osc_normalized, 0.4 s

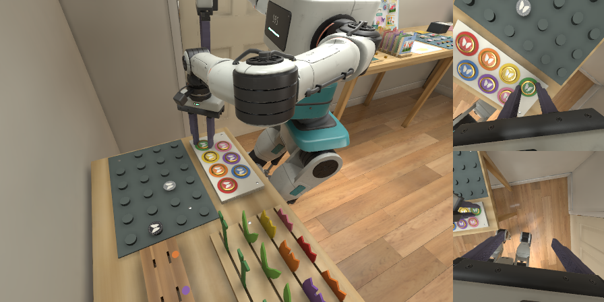R 348 -134 1030, 0 0 -100, 0 -100 0, 128. L 383 144 828, -1 1 -100, 88 -47 -1, 40. Base. Camera 398 703 1285, -12 -74 -67, -99 14 2

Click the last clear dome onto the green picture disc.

[0.000, 0.000, 0.000, 0.000, 0.000, 0.000, -1.00, 0.000, 0.001, 0.011, 0.000, 0.000, 0.000, 0.14, 0.000, 0.000, 0.000]
